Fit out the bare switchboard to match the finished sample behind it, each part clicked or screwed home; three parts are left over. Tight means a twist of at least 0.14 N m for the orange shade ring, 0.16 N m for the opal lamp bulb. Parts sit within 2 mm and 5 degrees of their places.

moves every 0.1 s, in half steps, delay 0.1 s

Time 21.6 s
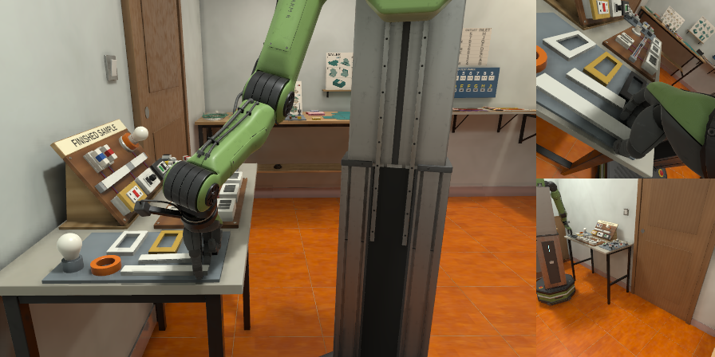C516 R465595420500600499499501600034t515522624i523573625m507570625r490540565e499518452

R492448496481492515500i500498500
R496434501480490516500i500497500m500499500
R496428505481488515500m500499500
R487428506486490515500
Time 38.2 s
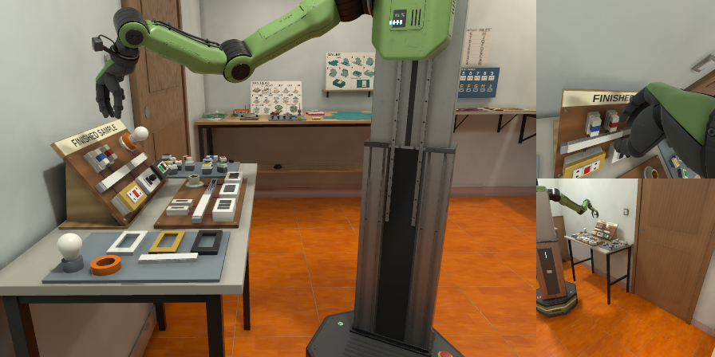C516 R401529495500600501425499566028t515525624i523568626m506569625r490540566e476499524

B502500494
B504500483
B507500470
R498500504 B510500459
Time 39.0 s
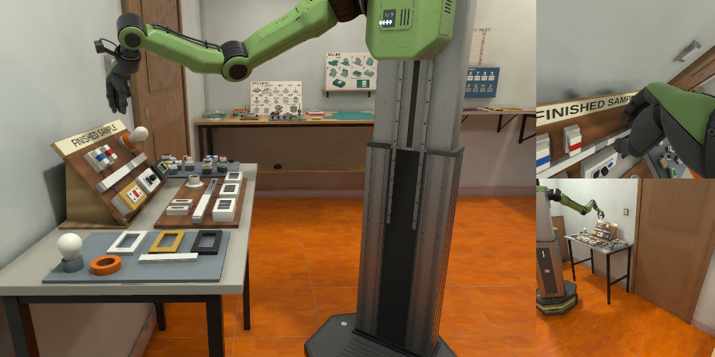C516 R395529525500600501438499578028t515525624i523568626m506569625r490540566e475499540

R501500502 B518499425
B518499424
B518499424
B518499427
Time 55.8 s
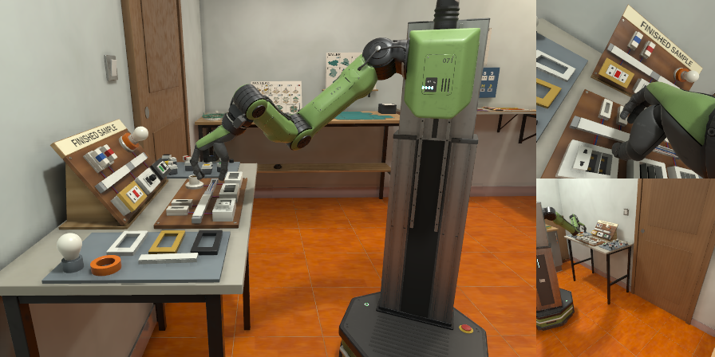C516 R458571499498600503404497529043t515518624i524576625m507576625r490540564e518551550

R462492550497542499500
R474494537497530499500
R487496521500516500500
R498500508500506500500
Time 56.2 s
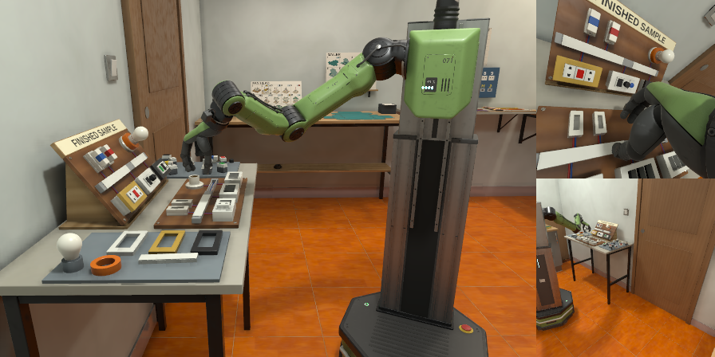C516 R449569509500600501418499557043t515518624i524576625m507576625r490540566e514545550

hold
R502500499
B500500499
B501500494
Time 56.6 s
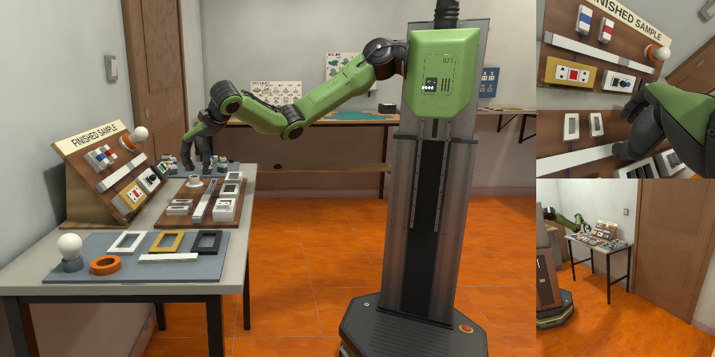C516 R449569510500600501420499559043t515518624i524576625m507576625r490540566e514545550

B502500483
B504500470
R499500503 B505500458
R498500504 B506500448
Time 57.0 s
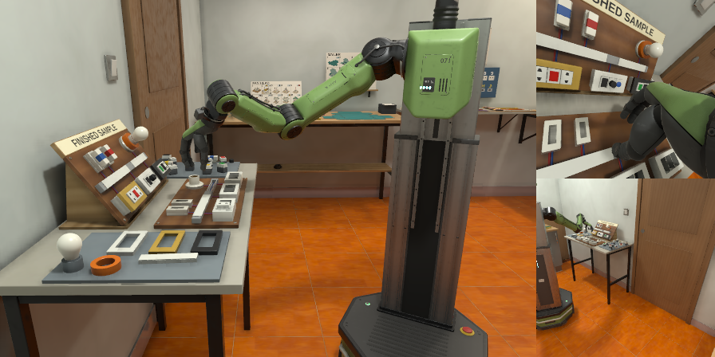C516 R446569521500600501423499564043t515518624i524576625m507576625r490540566e513545555

B508500439
B509499432
R500500500500500500500 B509499427
B509499425
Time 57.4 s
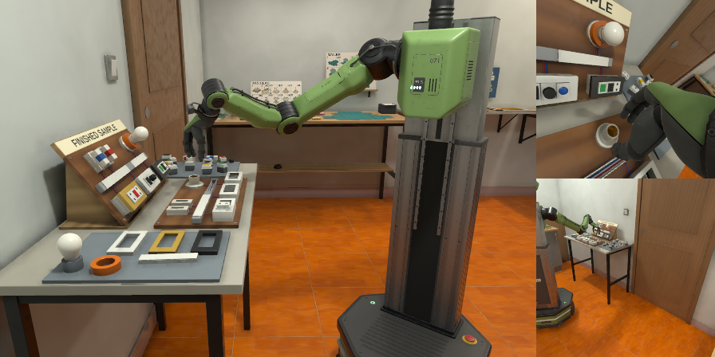C516 R440569554500600501437499578043t515518624i524576625m507576625r490540566e513545573

B509499424
B509499425
B509499430
B509499435
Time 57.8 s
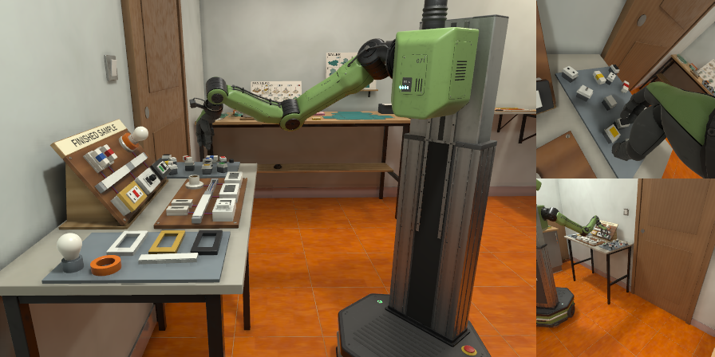C516 R442569595500600501457499590043t515518624i524576625m507576625r490540566e518545596

B508500442
B506500450
B504500460
R502498499 B503500472
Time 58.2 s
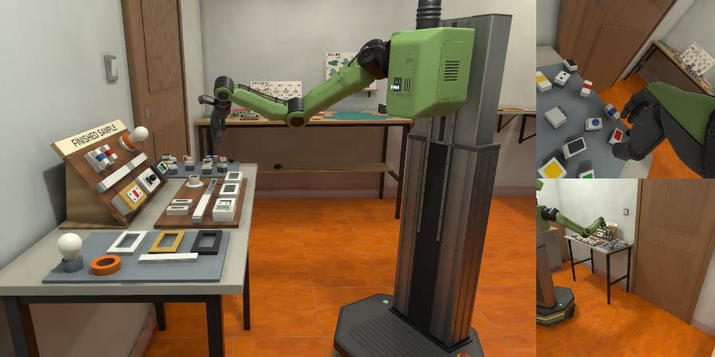C516 R449569623501600501472499596043t515518624i524576625m507576625r490540566e524545613

R501500497 B502500485
R499500496
hold
hold
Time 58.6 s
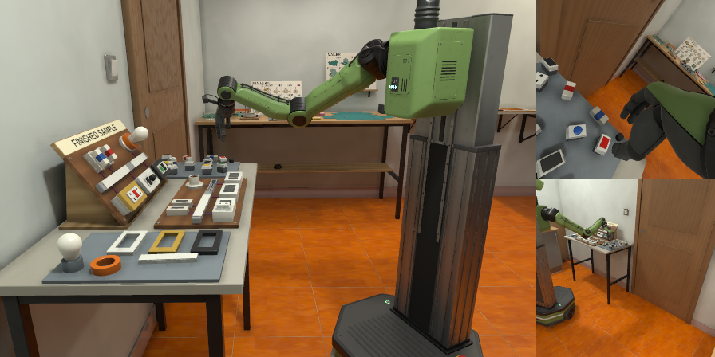C516 R452569629500600501476499597043t515518624i524576625m507576625r490540566e527545618

hold
hold
hold
R500532500502496499500
R499564503502494499500
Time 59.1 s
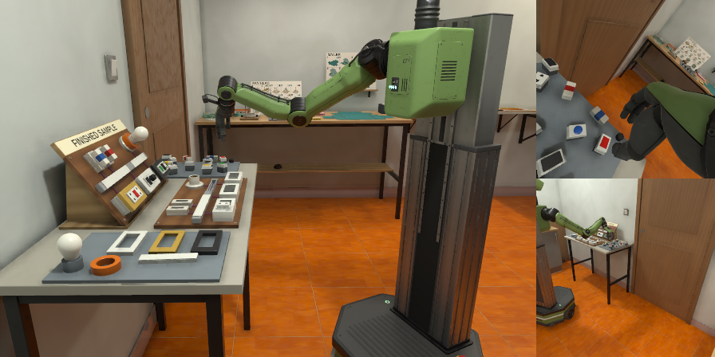C516 R452569629500600501476499597043t515518624i524576625m507576625r490540566e527545618

R499578503500494500500
R498574501
R499558498498498501500
R501536497
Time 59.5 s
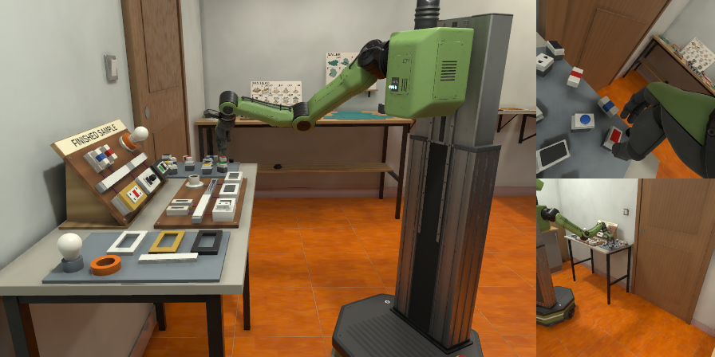C516 R452584629501600501472499596043t515518624i524576625m507576625r490540566e531550617

R502516499
R500504500
hold
hold
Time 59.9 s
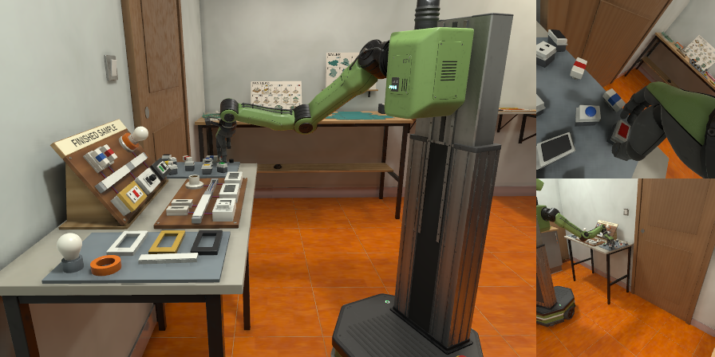C516 R452589629501600501472500596043t515518624i524576625m507576625r490540566e532551616

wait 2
Rt500508500i500492500m500491500
Rt500504500i500498500m499498500
Rt501518496i499491498m499492497r500500498
Rt500503500i500495500m500495500r500500501
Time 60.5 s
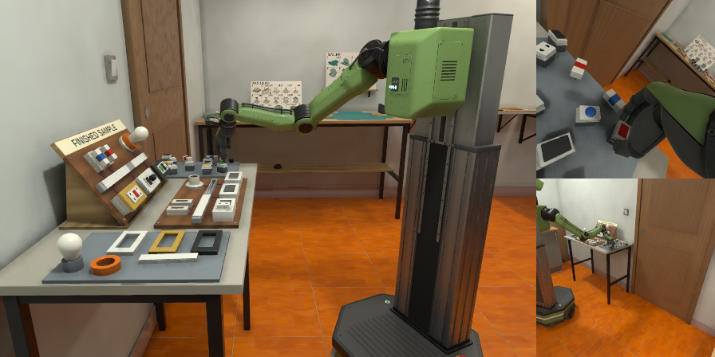C516 R452589629500600501472500596033t516523624i524571625m506571625r490540566e532551616

Rt499498500i500501500m500500501r500500501
Rt501514497i499493499m500493498r500500499
Rt503533488i498486496m499487494r500500497
Rt505540482i498480493m499481491
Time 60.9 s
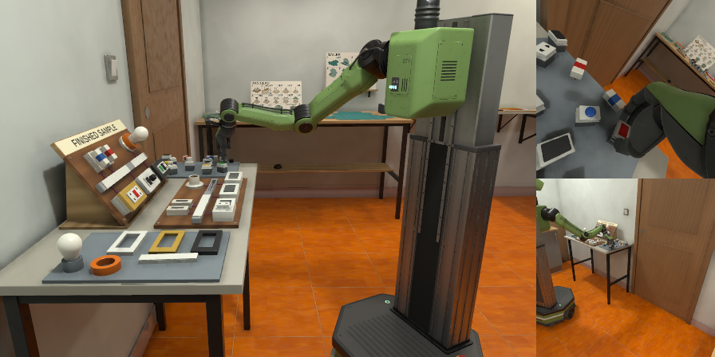C516 R452589629500600501472500596027t516526624i523569625m506569625r490540565e532551616

R500486500i498480493r500500497
R500460500503500501500t504539481i498477492m500479491r500500497
R499438496503498501500
R500426490503494498500t504538483i498478493m499480492r500500497
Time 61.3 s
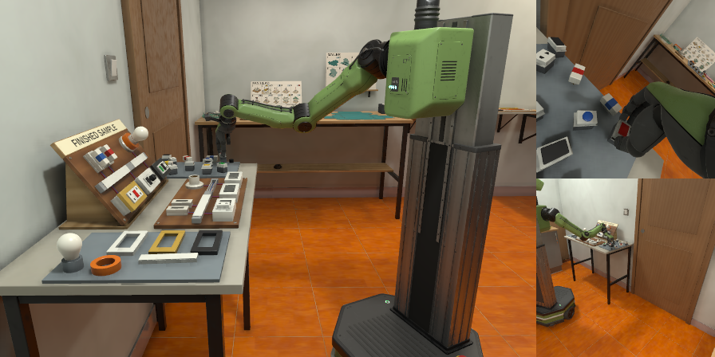C516 R452584629500600502472498596025t516528624i524568625m507568625r490540561e531550617

R503436469503482498500t503535485i497480494m498482493
R507462442504466499500t503532487i497483495m498483494r500501497
R511486417504454499500t503529489i498484495m499485494
R513496406503450498500t503527491i499485496m500486495
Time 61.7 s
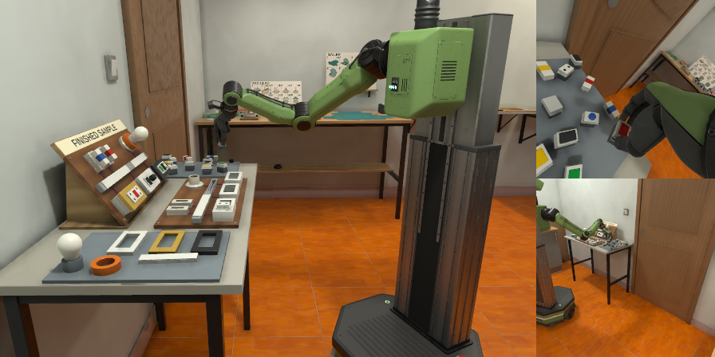C516 R453573620500600505454496589026t516528624i523569625m506568625r490541558e531549618

R514500401502450499500t502525491m500487495r500501499
R515500398497454499500t502524491i499487496
R516500409497462499500t502524492m499488496r500501499
R512500429497472499500t502525491r500501499
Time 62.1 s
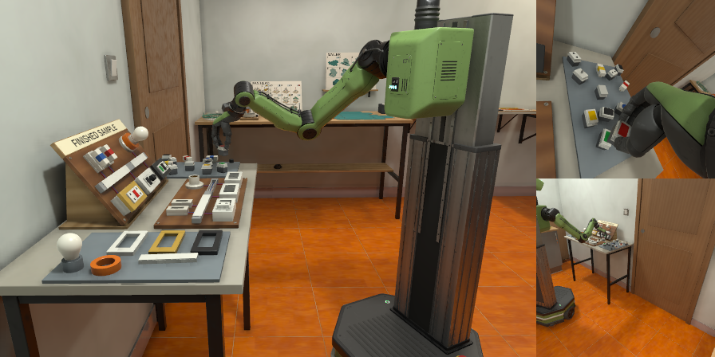C516 R456572599499600505426496567026t516527624i524568625m506568625r490542556e535556612

R507500454497482499500t503528490i498485496m500486495
R503502479t503529489m500485494
R500502493t503530488i498484495
Rt503530489
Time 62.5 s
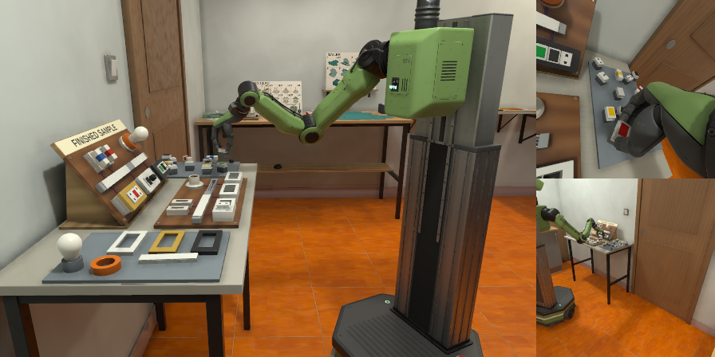C516 R458572592498600504419496558026t516527624i523568625m507568625r490543556e536559608

hold
hold
Rt503528490i498485496
B500500507
B499500518
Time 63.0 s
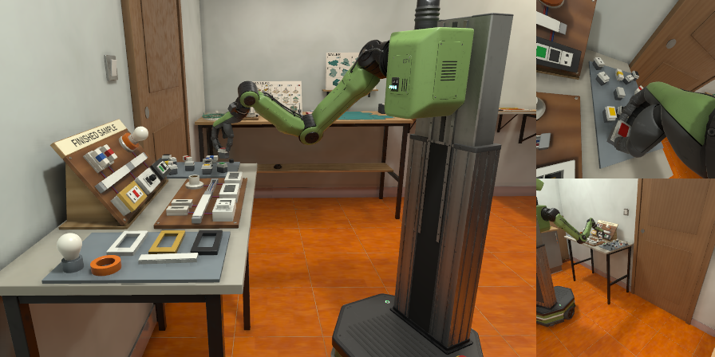C516 R457572591499600503419497558026t516527624i523568625m507568625r490543556e536560608

Ri499486496m499487495 B498500532
R501498497 B497500544
R501498497t503527491 B496500555
B495500563
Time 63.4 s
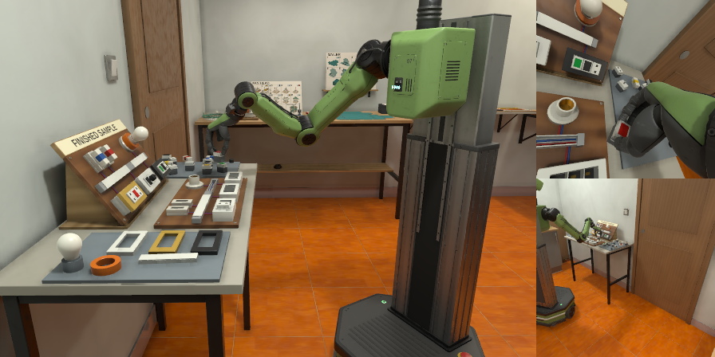C516 R455572574498600503413497549026t516527624i524568625m506568625r490543556e532560600

Rt503526491 B495500569
Ri498487496 B495500573
R501500497500498500500 B495500575
B495500575
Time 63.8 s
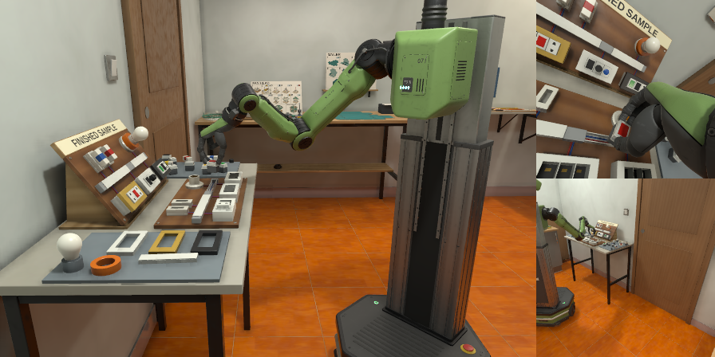C516 R455572539498600503405497530026t516527624i524568625m506568625r490543556e525560582

B495500572
Rt502527490i499486496 B496500566
B496500559
B496500548
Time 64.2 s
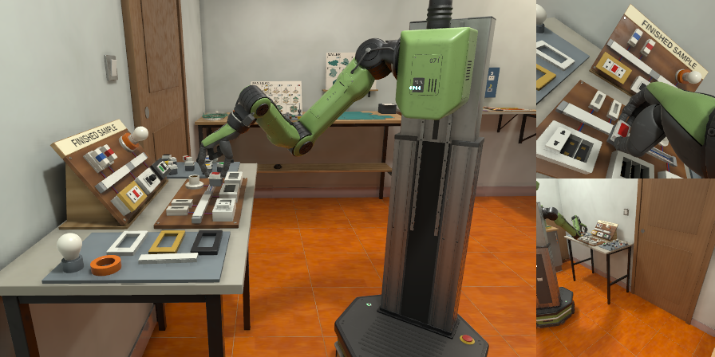C516 R463572505497600502400497508026t516527624i524568625m506568625r490543556e522560561

R499500503 B497500537
R499498503498502501500 B499500525
B499500513
R498500501
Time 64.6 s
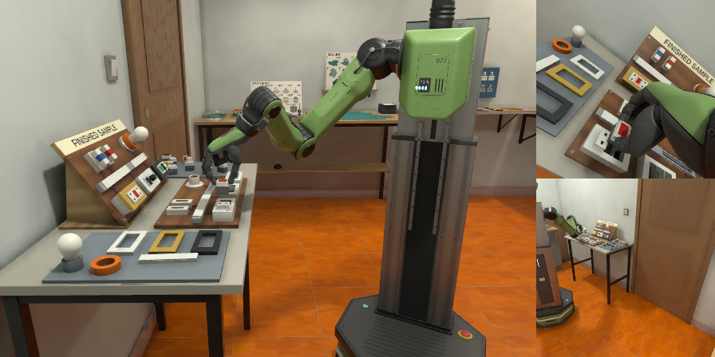C516 R469572490496600501400496499026t516527624i524568625m506568625r490543556e522560550

hold
R501500502
hold
hold
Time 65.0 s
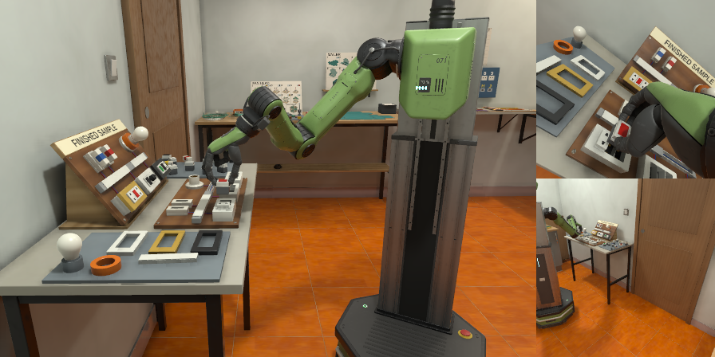C516 R469572490496600501400496499026t516527624i524568625m506568625r490543556e522560550

hold
R501506512501502502500
R501514523504502502500
R500522522
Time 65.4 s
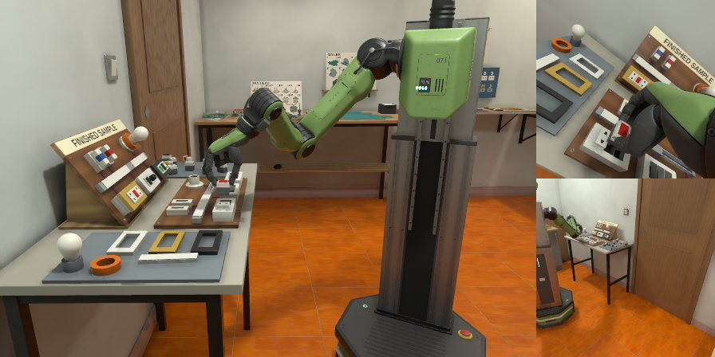C516 R469573492496600502400496500026t516527624i524568625m506568625r490543556e522560551

R501522512
R501514504
hold
hold
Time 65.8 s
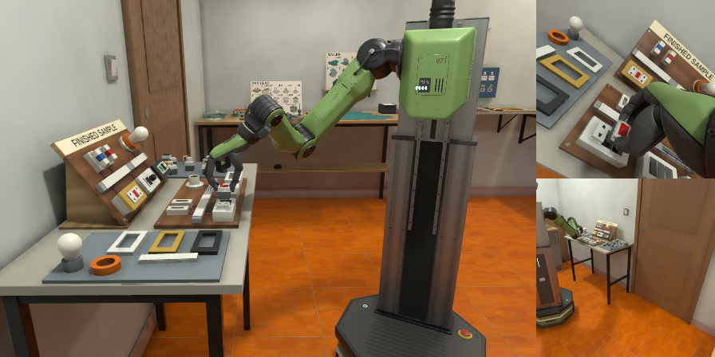C516 R469577494495600503400495500026t516527624i524568625m506568625r490543556e523561555

hold
R499502498
R499504498
R499510498
R500514500
R500516500
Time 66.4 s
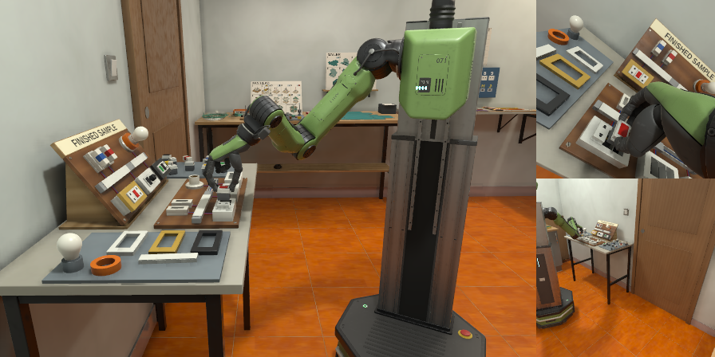C516 R469578494495600503400495500026t516527624i524568625m506568625r490543556e523561555

R500516500498500501500
R500514500t504527490
R500510500
R500510500500500500500
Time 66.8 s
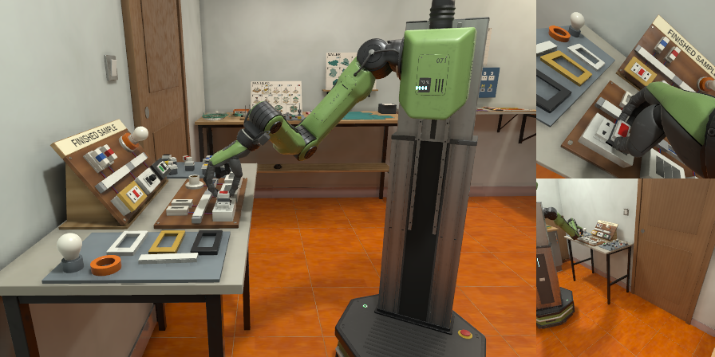C516 R469582494495600502400495500026t516527624i524568625m506568625r490543556e524562556

R500510500
hold
R500500500500500500500
hold
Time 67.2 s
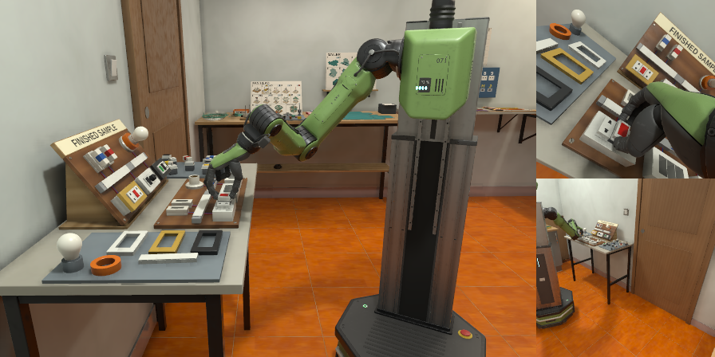C516 R469583494496600502400496499026t516527624i524568625m506568625r490543556e525563557

hold
R500508500
R500514500
R498518501
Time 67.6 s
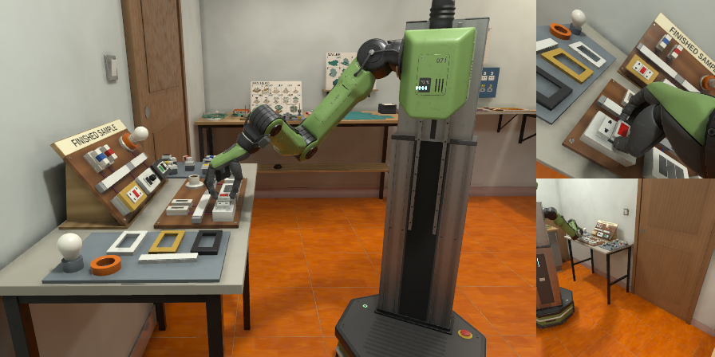C516 R469584494496600502400496499026t516527624i524568625m506568625r490543556e525563557

R498518501500500500500
R500518500
R500518500499500498500
R498526501
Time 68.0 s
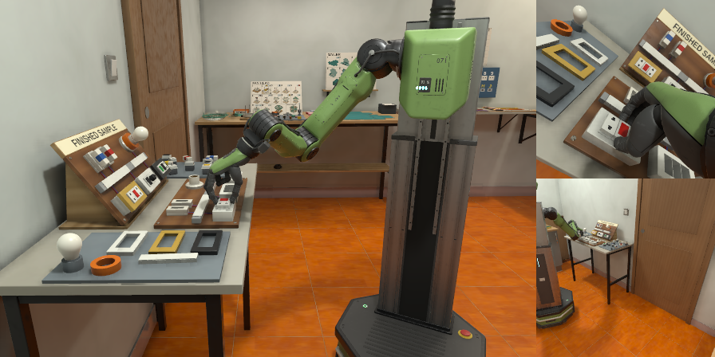C516 R469587494496600501400496499026t516527624i524568625m506568625r490543556e526563557

R498530501t503528490i498485496m499486495
R498530501t503531488i498484495m499485495
R498528501t503534486i498483494m500484494
R499520503t504535486m500483494
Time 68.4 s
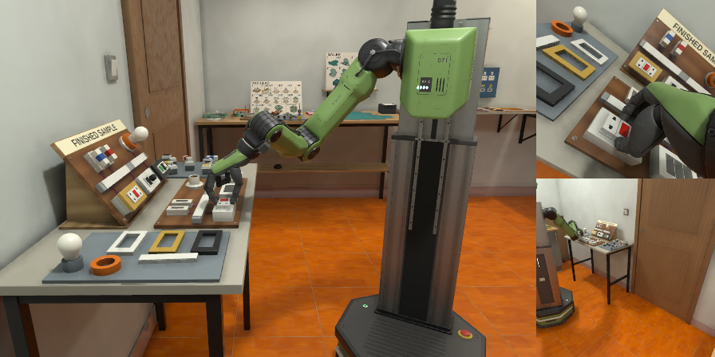C516 R469587494495600500400495499026t515527624i524568625m506568624r490543556e526564557

R499508503t504535485i498482494
R500500500502500499500t504536485m499482493
R498492501
R500492500501500502500t504535486m499483493
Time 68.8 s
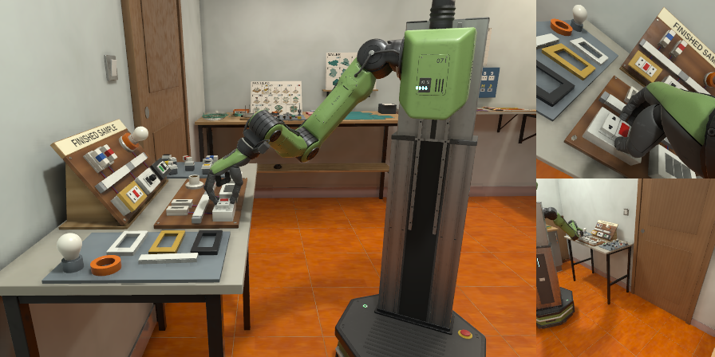C516 R469587494496600502400496499026t515527624i524568625m506568625r490543556e526564557

Rt503533486i498483495m499484493
Rt503531488i498484496m500485494
Rt503529489i498485496m500486494
R500494500t502522493i498489497m500489496
R500498500t500508498i499496499m499496499
R500500500500500500500t500499500i500501500m499501500
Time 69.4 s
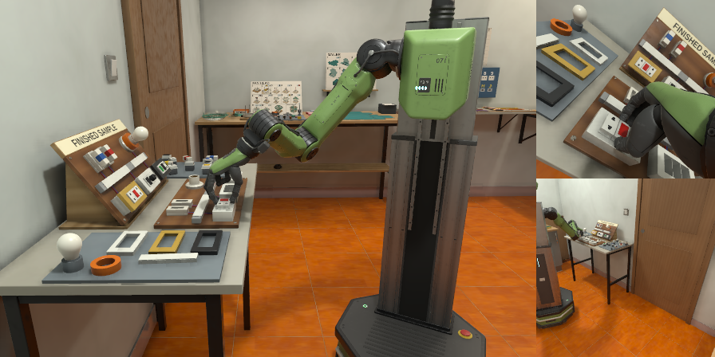C516 R469587494496600502400496499027t515526624i523568625m506568625r490543556e526563557

Rt500498500i501502500m499502500
R500494500t500498500i501503500m500503500
R500468500501500502500t500497500i500504500m500504500
R502442499502500503500t500493500i500506500m500505500r500498504
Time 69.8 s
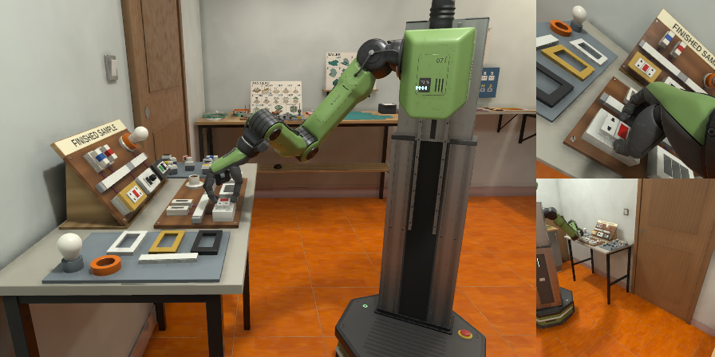C516 R469585494496600502400496499033t515523624i524571626m506571625r490543556e526563557

R502434499504502502500t500495500i500503500r500497506
R502442499m501502500r500498508
R502466499
Rr500500504
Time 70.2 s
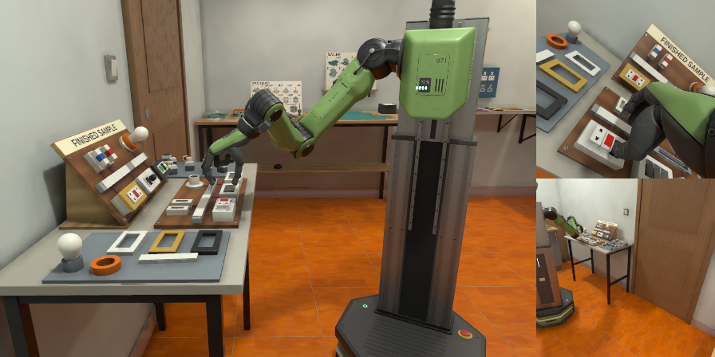C516 R469573494494600503400494500042t515518624i524575626m506575625r490540563e522560554

hold
hold
B501500498
R500500500 B506500491
B512500479
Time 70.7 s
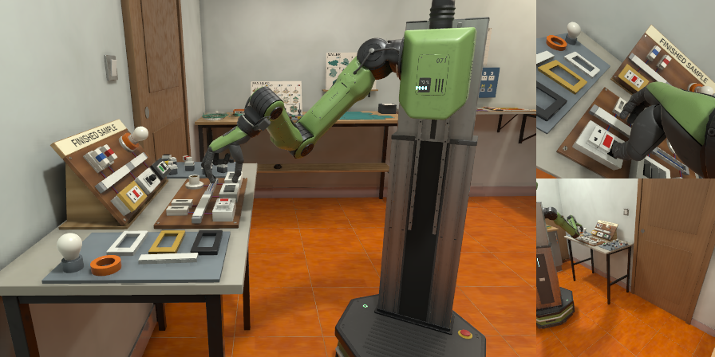C516 R469572494494600504400494500042t515518624i524575626m507575625r490540566e522559553

R497502499 B518499467
B524499457
B529499450
B533498442
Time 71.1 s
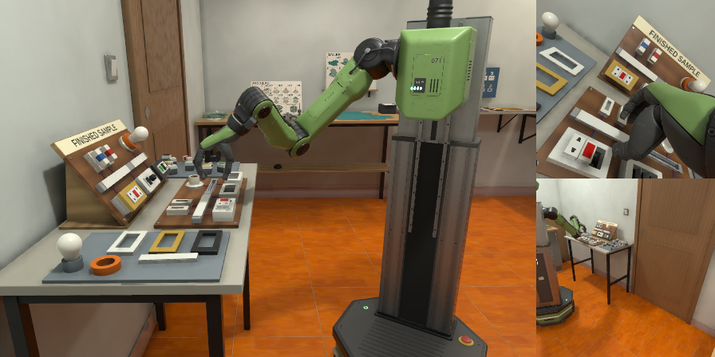C516 R460572502495600504401494509042t515518624i524575626m507575625r490540566e518559556

R500500500 B537498434
B540497430
R498502501500502500500 B543497425
B545497422
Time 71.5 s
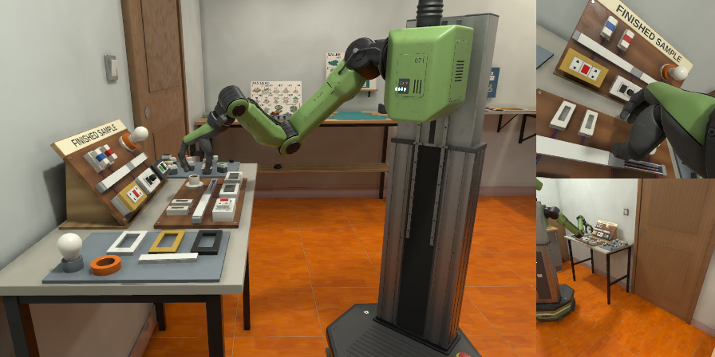C516 R445572522496600505404494528042t515518624i524575626m507575625r490540566e512559564

R500500500500500500500 B545497422
B545497422
B544497424
B541497428
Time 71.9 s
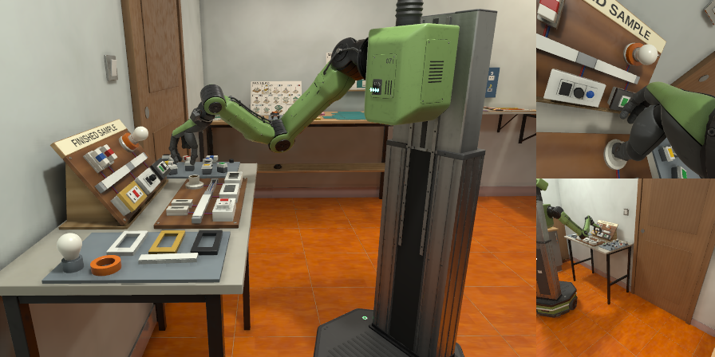C516 R431572550497600506414494551042t515518624i524575626m507575625r490540566e506559575

B538497433
B535497440
B531498448
B526498457
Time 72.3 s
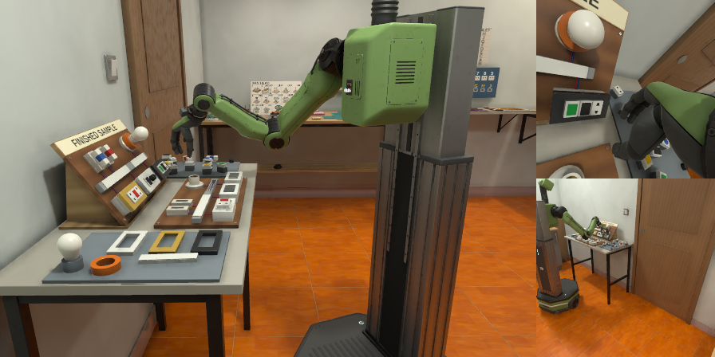C516 R425572577498600507427494568042t515518624i524575626m507575625r490540566e504559585

B520499466
R502498499 B514499476
B508499486
R501498497
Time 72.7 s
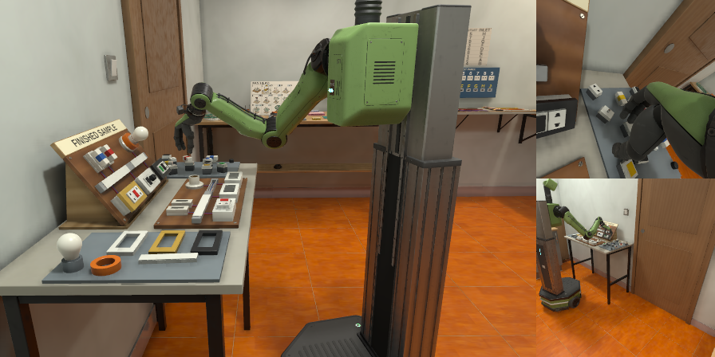C516 R424572591499600507434494575042t515518624i524575626m507575625r490540566e503559591

hold
hold
hold
hold
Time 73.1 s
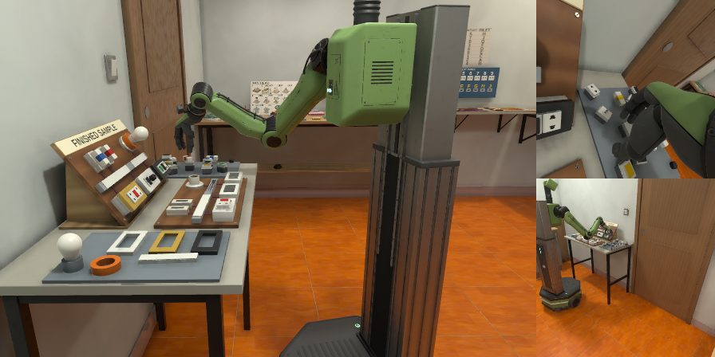C516 R424572591499600506435495576042t515518624i524575626m507575625r490540566e503559591

hold
R500500500
hold
hold
R490498524504502499500 B500500500
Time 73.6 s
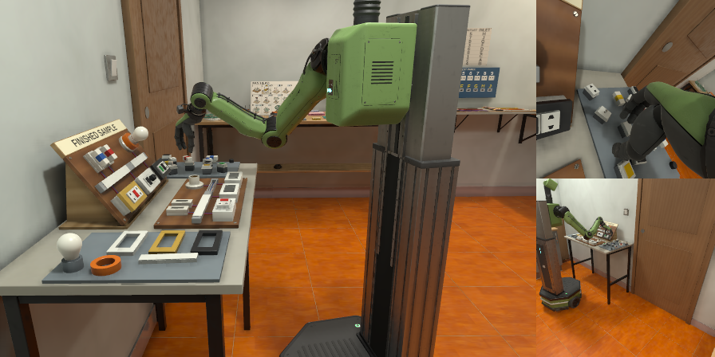C516 R424572592499600506435495576042t515518624i524575626m507575625r490540566e503559591

R478498549507504500500
R466496571507508500500
R459494586507508500500
R454494592506510498500
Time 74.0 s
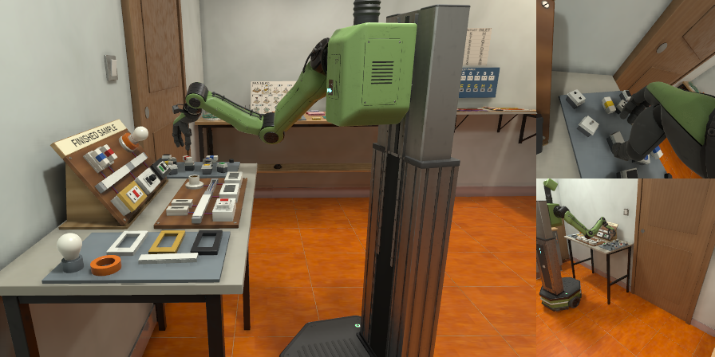C516 R418572604500599511438491578042t515518624i524575626m507575625r490540566e501556594

R452492593502512499500
R448492591496514501500
R449492585491514501500
R457492568489514502500
